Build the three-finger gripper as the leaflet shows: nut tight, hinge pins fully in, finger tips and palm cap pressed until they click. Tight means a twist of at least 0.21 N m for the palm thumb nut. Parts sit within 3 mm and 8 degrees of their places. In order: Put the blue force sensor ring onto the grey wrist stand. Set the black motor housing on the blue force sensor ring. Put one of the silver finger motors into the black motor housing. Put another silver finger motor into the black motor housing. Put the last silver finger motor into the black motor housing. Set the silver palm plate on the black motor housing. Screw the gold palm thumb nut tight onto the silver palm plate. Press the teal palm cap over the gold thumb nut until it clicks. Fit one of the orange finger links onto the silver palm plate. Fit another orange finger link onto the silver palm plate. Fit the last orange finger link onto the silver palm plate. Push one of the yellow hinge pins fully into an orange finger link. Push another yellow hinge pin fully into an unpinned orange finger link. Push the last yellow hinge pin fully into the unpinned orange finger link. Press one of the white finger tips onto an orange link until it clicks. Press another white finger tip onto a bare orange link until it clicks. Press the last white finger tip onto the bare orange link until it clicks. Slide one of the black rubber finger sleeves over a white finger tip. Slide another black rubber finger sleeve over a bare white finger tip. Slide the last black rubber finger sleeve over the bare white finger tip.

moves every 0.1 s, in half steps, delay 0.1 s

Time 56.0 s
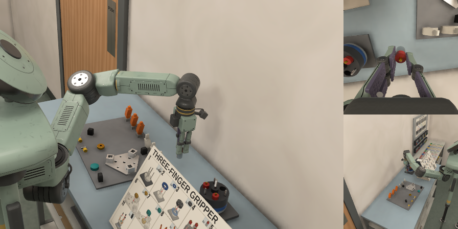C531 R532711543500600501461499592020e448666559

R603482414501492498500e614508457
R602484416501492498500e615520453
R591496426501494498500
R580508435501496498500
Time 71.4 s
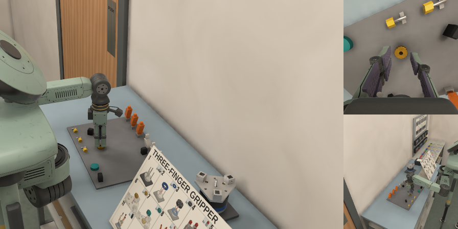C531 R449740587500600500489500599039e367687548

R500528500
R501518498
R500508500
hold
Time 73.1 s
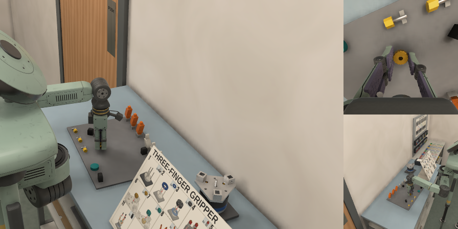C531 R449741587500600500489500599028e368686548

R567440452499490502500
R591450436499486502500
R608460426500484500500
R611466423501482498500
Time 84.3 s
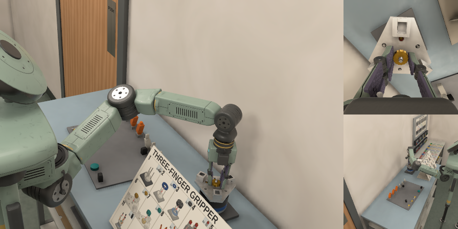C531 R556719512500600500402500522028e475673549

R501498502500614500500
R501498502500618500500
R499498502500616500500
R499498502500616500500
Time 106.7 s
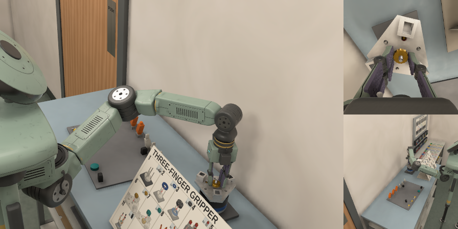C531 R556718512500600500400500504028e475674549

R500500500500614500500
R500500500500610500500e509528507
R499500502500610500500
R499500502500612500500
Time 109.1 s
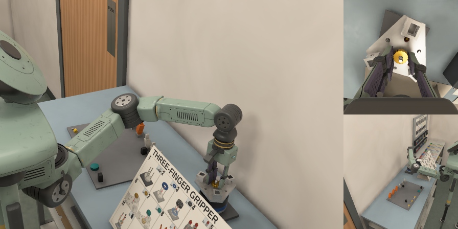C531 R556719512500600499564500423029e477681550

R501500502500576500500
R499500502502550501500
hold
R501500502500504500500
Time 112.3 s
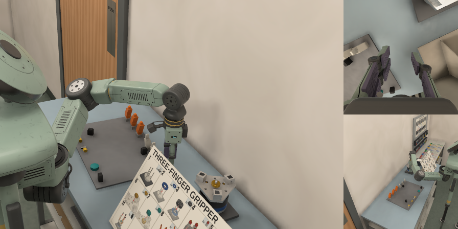C531 R510716535501600500512500401042e429679567

R376528549499464502500e353500490
R373530548499464504500e349492475
R371528545499466504500e351508467
R374528542499468502500e362526459
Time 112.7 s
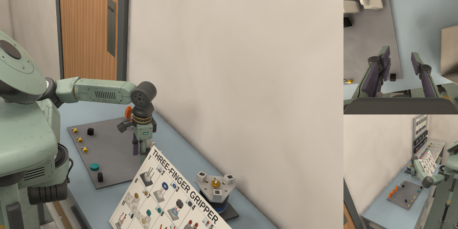C531 R484722545501600500536500407042e398681563

R372528541499468502500e360520442
R375528538499472502500e363506425
R386528530499476502500e382512424
R402532525499480502500e409524433
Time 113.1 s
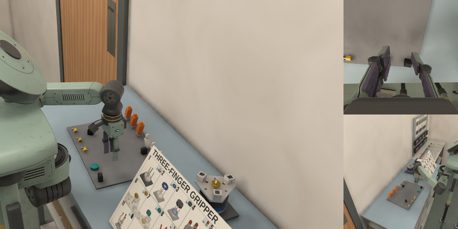C531 R459728552501600500555500416042e370684549

R428540519499488502500
R455544512
R479538507
R493526502
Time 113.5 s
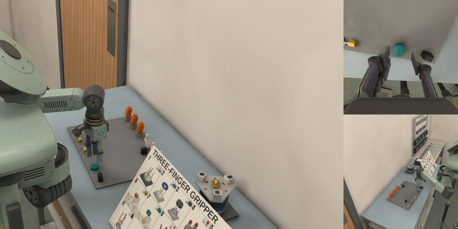C531 R448736555500600500559500419042e360691542

R498512499
hold
hold
hold
R500508500
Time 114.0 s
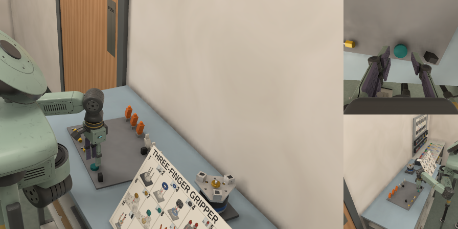C531 R448738555500600500559500419042e360692542

R499518502
R499528502
R500532500
R500526500
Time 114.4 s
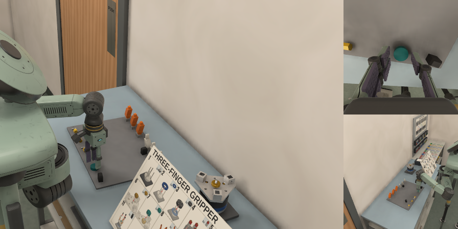C531 R448743556500600500559500419042e359695542

R498518499
hold
R500502500
hold
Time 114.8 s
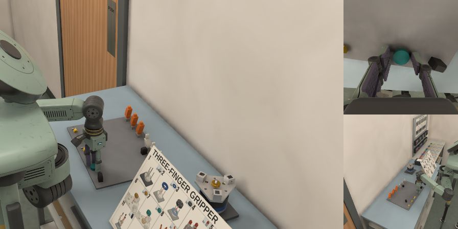C531 R447745556500600500559500419042e359696542

R500500500500500500477
R500502500
hold
hold
hold
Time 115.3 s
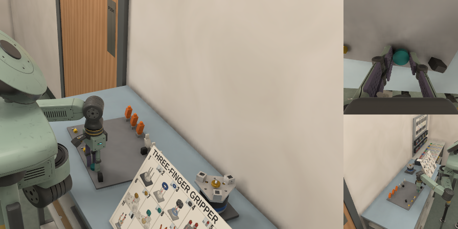C531 R447746556500600500559500419031e359696542

hold
hold
hold
R500486500
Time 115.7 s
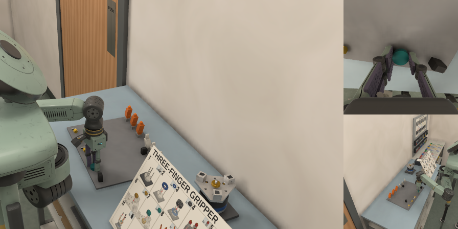C531 R447746556500600500559500419030e359696542

R506470500
R524450496500498500500
R549438495500496500500
R584440490500494500500e579438553
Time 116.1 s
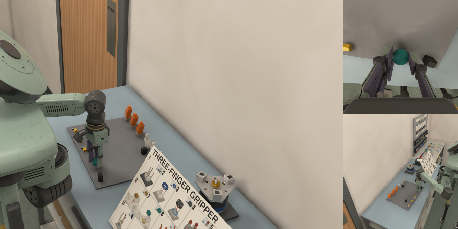C531 R452736555500600500560500420030e364690546

R613450484500492500500e607430563
R629458476500488500500
R634462473501488498500
R634466467499486498500
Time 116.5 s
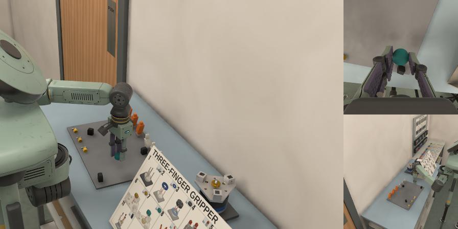C531 R478726551499600500566501425030e389676558

R629466463499486498500
R630466459501486498500e640482527
R627466454501486498500e638490518
R627468448501486498500e642490504
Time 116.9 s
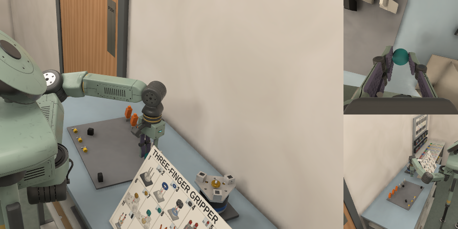C531 R505719542499600499573500432030e419670564

R623468445501486498500e638498495
R623466439501486498500e638494480
R619468438501486498500
R616466433501486498500
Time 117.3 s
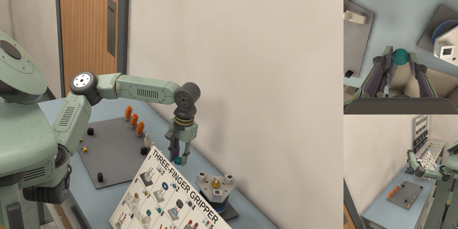C531 R530712530499600499580500440030e447668560

R611468431501488498500
R596474438501490498500
R579482447501492498500
R557502460
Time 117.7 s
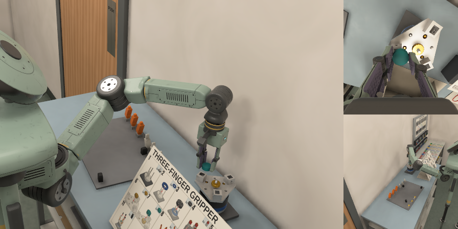C531 R551706516499600499584501446030e469665548

R539524473
R520532489
R507524498
R499512502
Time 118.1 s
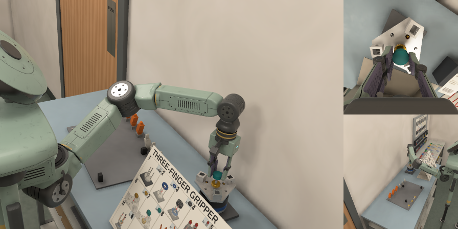C531 R556711512499600499584500446030e474667546

hold
hold
hold
R498506499
R498510499
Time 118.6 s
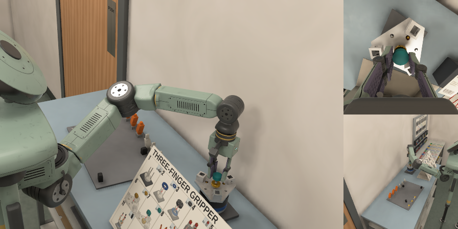C531 R556712512500600499584500446030e474667546

R498512499
R500510500
R500512500
R500516500
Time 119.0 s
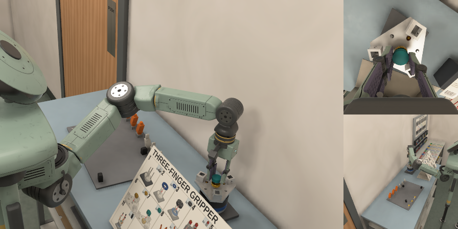C531 R556714512499600499584500446030e474669547

R500516500
R500514500
R499514502
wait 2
R499510502
R499504502
R499498502
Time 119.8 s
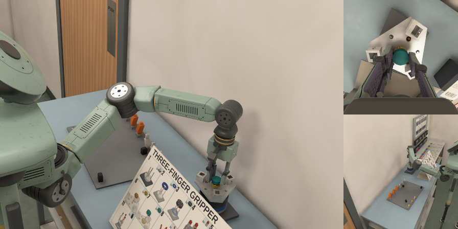C531 R556715512500600499584500446030e474669547

R499494502
hold
hold
R499494502500500500510
R499494502500500500508
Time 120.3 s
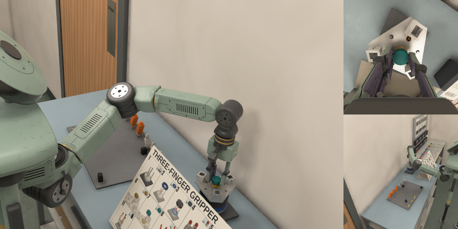C531 R556715512500600499584500446030e474669547

hold
hold
hold
hold
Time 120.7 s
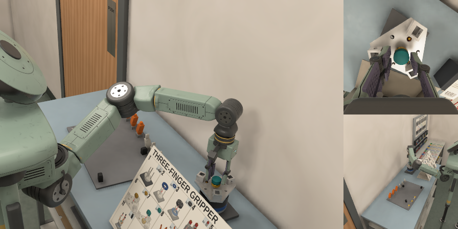C531 R556715512500600499584500446038e474669547

R500494500
R500482500
R492468512500498500494
R479460531502494501500
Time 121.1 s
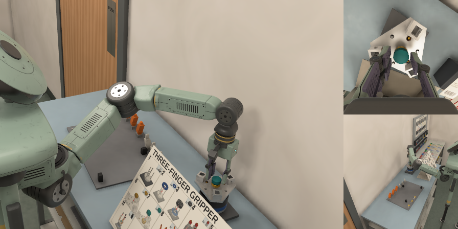C531 R556712512500600499584500446038e473667547

R459466559502486501500
R441484585500478500500e433508546
R428500602500472500500e418520556
R426508610500468500500
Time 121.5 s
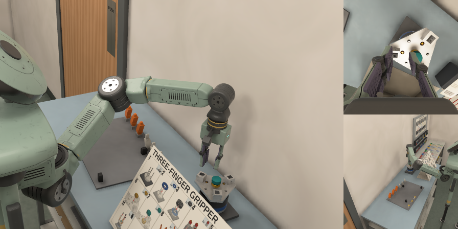C531 R546707526500600500590500457032e460668555

R423508611499464502500
R424510610499464502500
R424510610499462502500
R421510613500460500500
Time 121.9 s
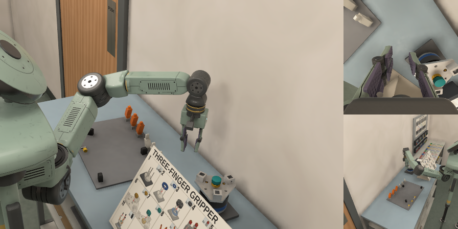C531 R530708550500600500598500481032e441670562

R421510613502460501500
R423510612502462501500
R423510612501462502500
R423510612499462502500e440502500
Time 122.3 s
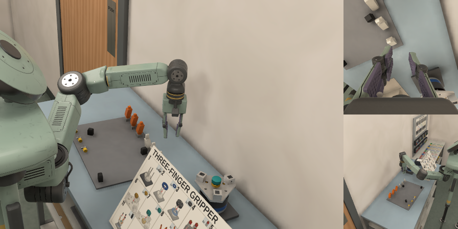C531 R513710573501600500600500510032e424672564

R424510608500464500500
R424510610502466501500
R427510604502470501500
R436514594502476501500
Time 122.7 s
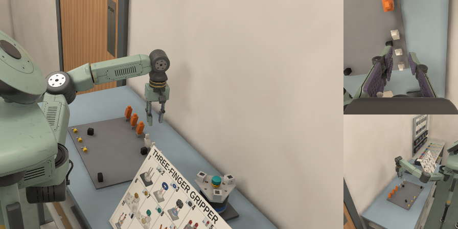C531 R497713596500600499594500535032e415673564

R448522575502484501500
R465534551502492501500e487512503
R482538528e489506501
R493530510e493506502
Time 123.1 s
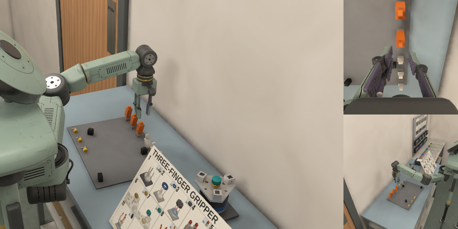C531 R488718610500600500590500544032e411676565

R499518502e496504501
R500508500
hold
R500500500
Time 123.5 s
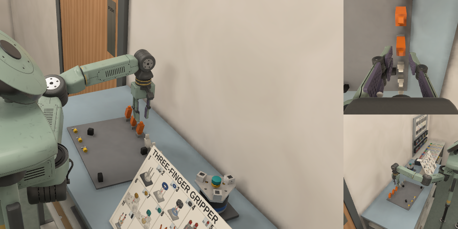C531 R487721611500600500590500544032e411676565

hold
R500508500
R502520501
R501536502
R502548501
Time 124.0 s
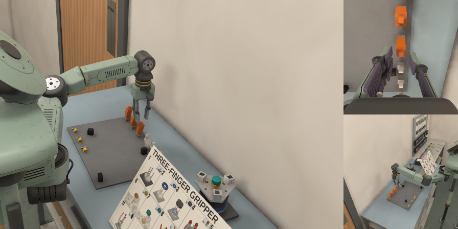C531 R487724611500600500590500544032e410678566

R500548500
R498536499
R498520499500498500500
hold
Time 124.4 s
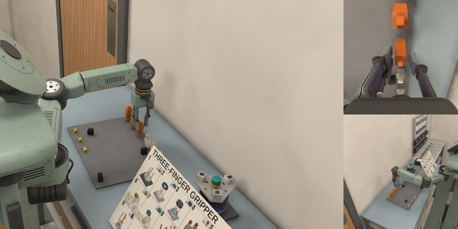C531 R487733611500600500590500544032e409682567

R502502501
R502500501500500500478
hold
R500500500
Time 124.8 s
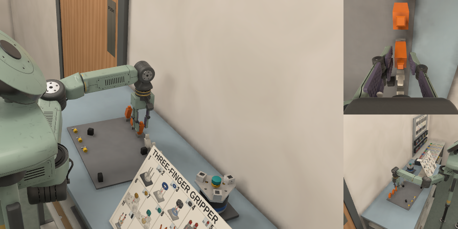C531 R487734611500600500589500545028e409682567

hold
hold
hold
hold
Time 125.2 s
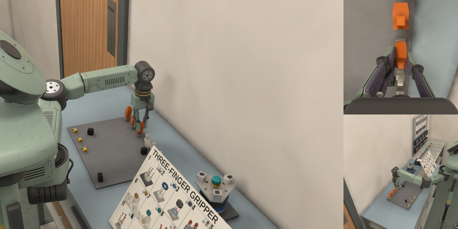C531 R487734611500600500589500545021e409682567

hold
R500490500
R501474498
R504448493500502500500
R509430482
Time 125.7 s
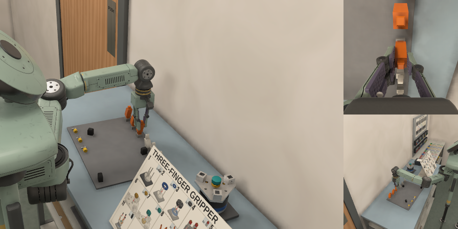C531 R487730611500600500589500545021e410679566

R527422454500504500500
R544428423500508500500
R556446403500510500500
R562462395500512500500
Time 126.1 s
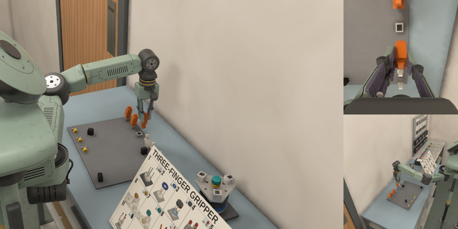C531 R494715599500600501591499541021e413671564

R565474392498514501500
R567476386498516499500
R567478386498516499500e546474490
R567476386498516499500e552480492
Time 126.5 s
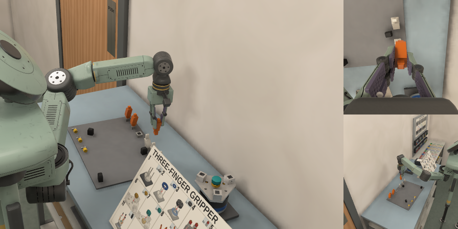C531 R508709576500600501595500531021e422666562

R567476388498516499500e566504502
R565478387500516500500e571504499
R564478389500516500500
R564478389500516500500
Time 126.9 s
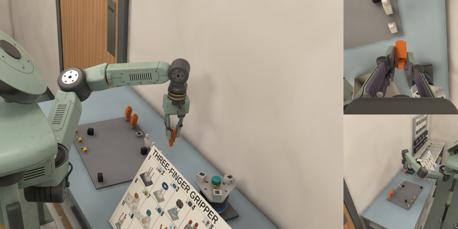C531 R522704552500600501598500520021e437665561

R567476388498516499500
R567478388498516499500e589496473
R567476386499516498500e596506469
R566478390501514498500e592500459
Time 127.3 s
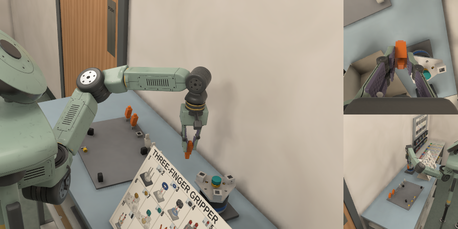C531 R536699529500600500600500508021e456663554

R564478391500512500500
R561478392500512500500
R556486403501510498500
R547498420499508498500
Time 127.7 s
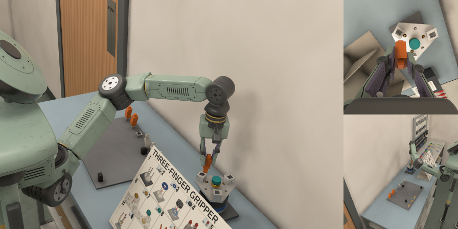C531 R549694506499600501600501499021e474661542

R532518446499506498500
R519534470
R508536488
R503524497
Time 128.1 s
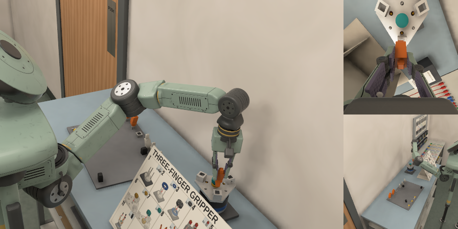C531 R555699496500600500600500496021e479663539

R500512500
hold
hold
hold
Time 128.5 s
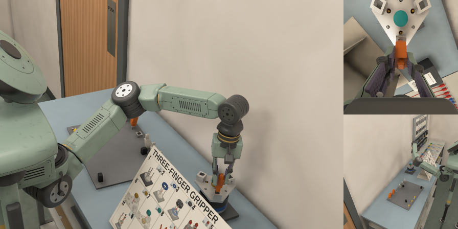C531 R555701495501600500600499496021e479664539

R500504500
R500508500
R500512500
R500514500
R500518500
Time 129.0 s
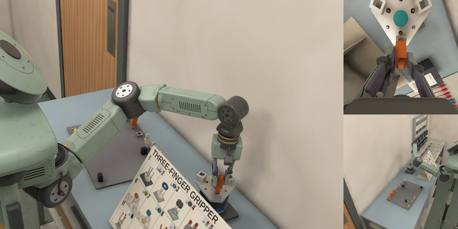C531 R555703495501600500600499496021e479665540

R500524500
R500524500
R500518500
R500508500500502500500
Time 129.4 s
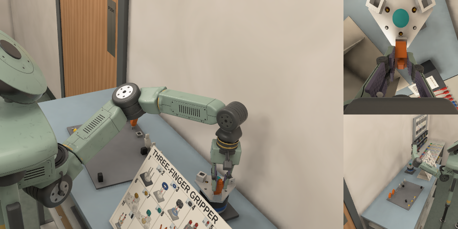C531 R555708495501600500600499496021e479667541

hold
hold
R500502500500500500510
R500502500500500500508
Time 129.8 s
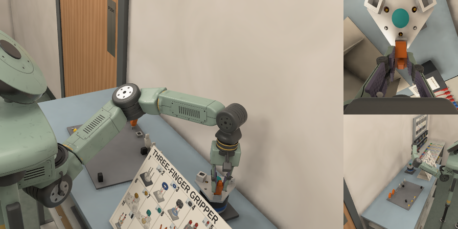C531 R555708495501600500600499495021e479667541

hold
hold
R500498500
R500488500
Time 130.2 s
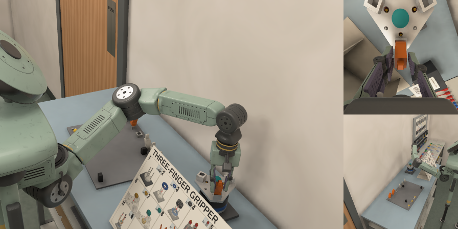C531 R555708495501600500600499495029e479667541

R499474502
R496456507
R491446518500498500503
R475456545498496499500
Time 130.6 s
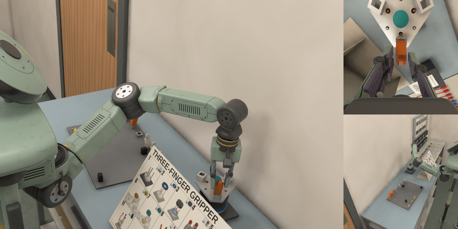C531 R554702496501600500600499495029e478664540

R457478573496494499500
R443498600495490496500
R438510611494488498500
R435516613492488498500
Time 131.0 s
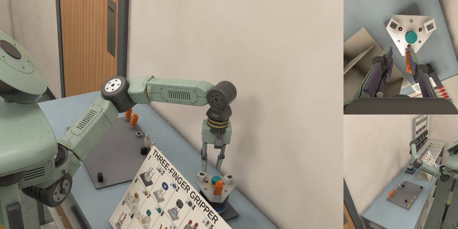C531 R545698513503600498600497501032e463665552

R432518616492488498500
R435516615492488498500
R435516615492486500500e411526535
R435516613492486500500
